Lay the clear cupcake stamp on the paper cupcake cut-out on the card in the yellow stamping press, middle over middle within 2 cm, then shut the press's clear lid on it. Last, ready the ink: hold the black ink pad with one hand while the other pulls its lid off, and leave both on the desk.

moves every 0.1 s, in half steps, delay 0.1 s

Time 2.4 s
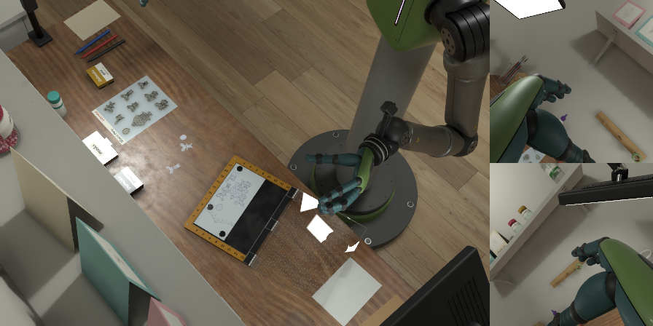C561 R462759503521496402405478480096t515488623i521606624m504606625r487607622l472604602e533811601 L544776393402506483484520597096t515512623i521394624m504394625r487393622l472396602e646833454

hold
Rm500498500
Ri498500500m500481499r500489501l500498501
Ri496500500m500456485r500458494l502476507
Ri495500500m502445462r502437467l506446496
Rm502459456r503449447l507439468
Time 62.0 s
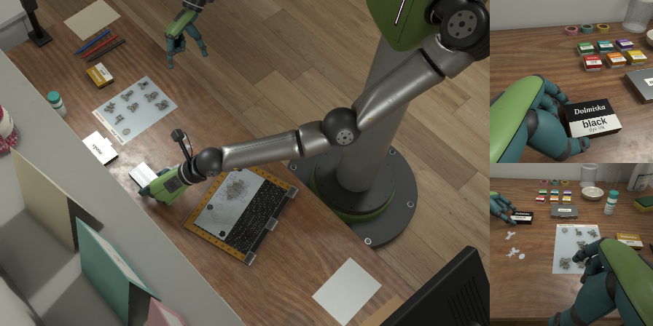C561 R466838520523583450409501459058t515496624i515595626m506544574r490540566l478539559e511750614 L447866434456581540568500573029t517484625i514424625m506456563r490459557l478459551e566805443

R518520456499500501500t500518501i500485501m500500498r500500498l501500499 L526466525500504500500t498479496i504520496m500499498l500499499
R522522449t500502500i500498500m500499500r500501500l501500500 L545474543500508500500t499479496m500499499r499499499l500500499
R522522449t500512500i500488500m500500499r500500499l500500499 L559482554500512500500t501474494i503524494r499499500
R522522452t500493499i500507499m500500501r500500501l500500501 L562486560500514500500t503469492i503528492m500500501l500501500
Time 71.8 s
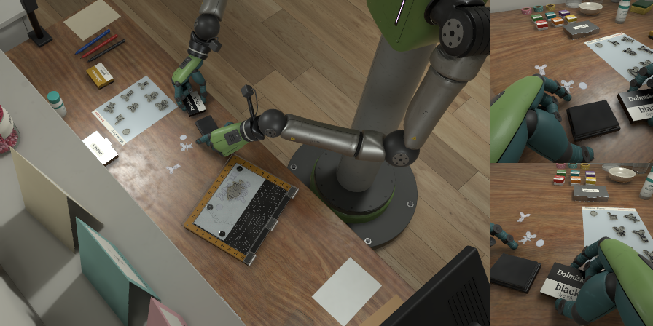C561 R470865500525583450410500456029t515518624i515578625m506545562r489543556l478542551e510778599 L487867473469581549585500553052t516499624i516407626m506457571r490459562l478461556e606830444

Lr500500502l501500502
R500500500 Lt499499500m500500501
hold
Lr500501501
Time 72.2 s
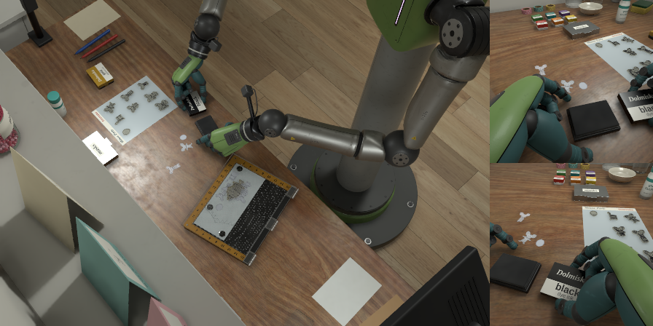C561 R470865500525583450410500456029t515518624i515578625m506545562r489543556l478542551e510777599 L487867473469581549585500553052t515499624i515407626m506457574r490459565l479461559e606830444

hold
Rt504537488i506458485
R501504499t501516497i502481497 L501496499
R503506500t500499500i500501500 L501492499
Ri501502500 L501484496
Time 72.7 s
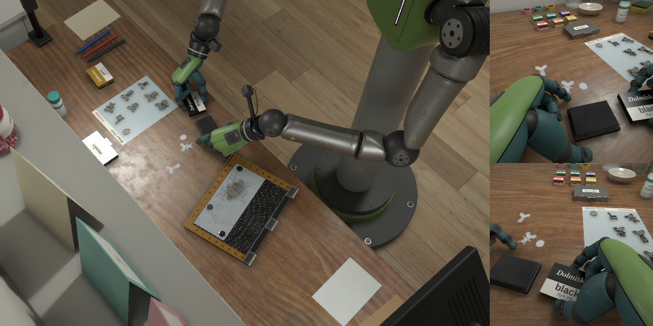C561 R470865500525583450410500456030t516516624i514577625m506545562r489543556l478542551e510778599 L488866473469581549585500553052t515499624i515407626m506457574r490460566l479461559e606830444

Rt499500500i500503500 L503476494
Rt500499500i500503500 L504472493
R500502500t500496500i500505500m500500501r500500501 L508472491499502501500
R500494500t499488499i500511500m500499505r500499502l500500503 L517464488494504503500
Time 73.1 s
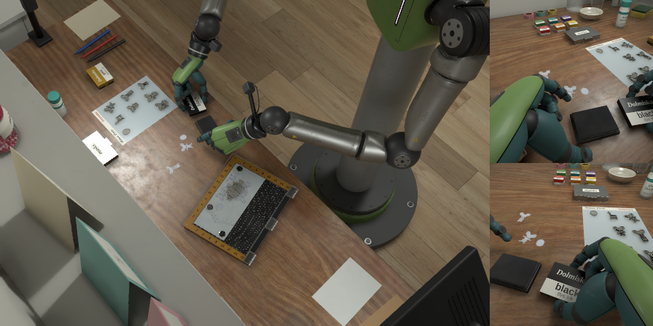C561 R470865500525583450410500456033t516515624i515580625m506545562r489543556l478542551e510778599 L488861472468581549585501553052t515499624i515407626m506457574r490460566l479461559e607829442

R500480503t499487499i500514500m500498507r500498506l500499504 L529460484489504503500
R500462511501500501500t499493500i500507500m500498508r500499504l501498506 L539454482486506503500
R502448521503502506500t500500501i500499500m500500506r500499506l501499503 L545452482485508504500
R509436539506502511500i500495500m500501504r500499505 L546452481482510505500
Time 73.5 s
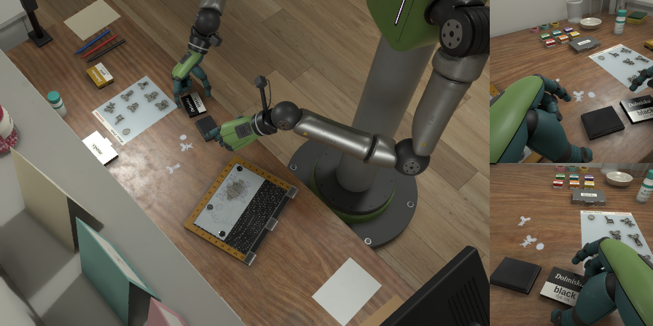C561 R470859502524584451410500456050t515503624i515593625m506543571r490541561l478540556e510775601 L495852468468584543586507550051t515499624i515407626m506457574r490460566l479461559e612829437

R518430562510504518500l500500502 L546452481482510505500
R522426572512506522500t500501500m500500502 L544454481483508506500
R522426575513506524500t500501500m500500501r500500501e542472586 L544456481483508506500e529482459
R519438561510504521500e534468563 L534464485486506503500
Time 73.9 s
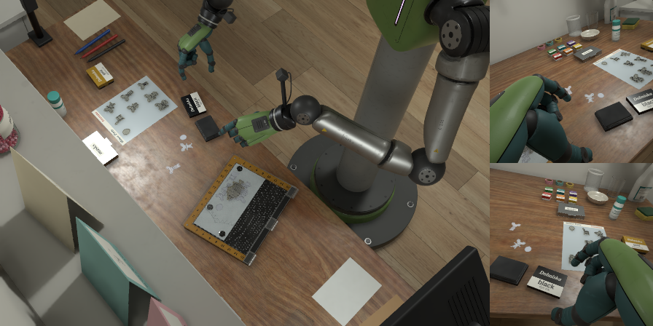C561 R474844516509590457409490459045t515505624i515588625m506543574r490540565l478540558e517772619 L505841463467588533589518542051t515499624i515407626m506457574r490460566l479461559e619826429

R513454544507504515500l501500501 L522476491492504500500
R507476524504502507500 L511490497497502500500
R502492510l501499501 L503496497
L499500499
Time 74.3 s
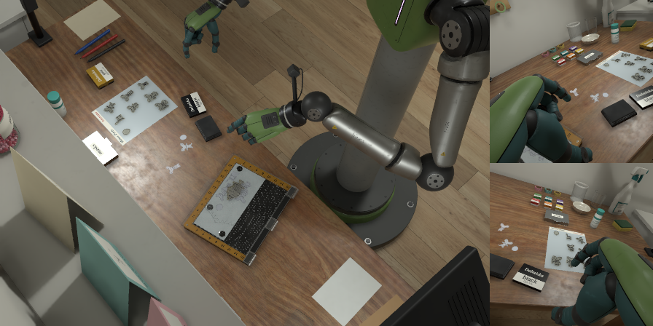C561 R476835524499592461410483460045t515506624i515588625m506544574r490540566l479540559e523767630 L510837462467590529590521539051t515499624i515407626m506457574r490460566l479461559e623823424

R500502500
hold
hold
hold
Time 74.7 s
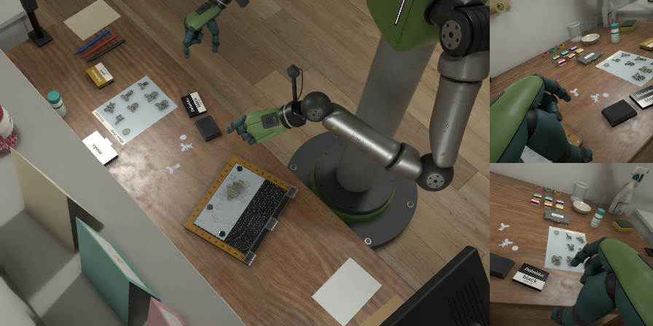C561 R476835524500592461410483460045t515506624i515588625m506544574r490540566l479539560e523767630 L509837461467590529590521539051t515499624i515407626m506457574r490460566l479461559e623823424

hold
hold
hold
hold
